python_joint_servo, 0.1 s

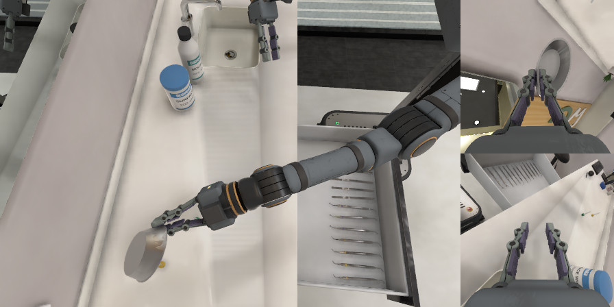R joints 57 -12 46 49 -106 57, 590 75 996, -26 76 -59, 63 60 49, 34. L joints 60 33 38 25 -27 20, 795 612 1102, 90 36 -25, -44 76 -48, 7. Torso joints 699. Camera 630 663 1653, 8 -36 -93, -99 -9 -5
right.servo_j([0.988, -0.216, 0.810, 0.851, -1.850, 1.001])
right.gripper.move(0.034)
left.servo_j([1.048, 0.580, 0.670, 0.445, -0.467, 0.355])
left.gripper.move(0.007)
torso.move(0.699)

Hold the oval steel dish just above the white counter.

right.servo_j([1.006, -0.218, 0.838, 0.864, -1.877, 1.040])
left.servo_j([1.042, 0.581, 0.675, 0.447, -0.464, 0.356])
left.gripper.move(0.000)
torso.move(0.680)
